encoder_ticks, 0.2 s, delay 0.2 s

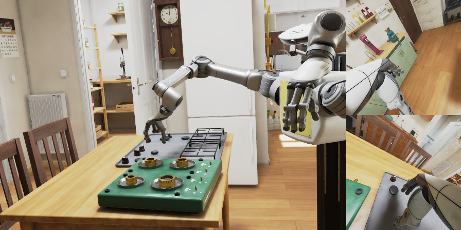R joints 96 69 -98 96 -112 76 -82, 660 -343 117, 0 0 -100, 68 -73 0, 71, tips 12 8 134, 25 94 136, 7 95 135, -11 44 71. L joints 40 129 -32 121 95 -62 58, 472 569 353, 0 -1 -100, -85 -53 0, 104, tips 9 10 133, 25 -112 135, 6 -113 135, -11 -113 131. Torso joints 588. Base. Camera 960 1299 539, -23 -96 -18, -97 25 -8
3140,2834,929,3140,772,2918,1119,71,12,8,134,25,94,136,7,95,135,-11,44,71,2500,3519,1686,3425,3133,1348,2711,104,9,10,133,25,-112,135,6,-113,135,-11,-113,131,588,0,0,2048

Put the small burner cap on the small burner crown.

3102,2939,887,3121,751,2810,1035,71,11,8,134,25,94,136,7,95,135,-11,44,71,2499,3519,1685,3425,3131,1348,2711,104,9,10,133,25,-112,135,7,-113,135,-11,-113,131,588,0,0,2048
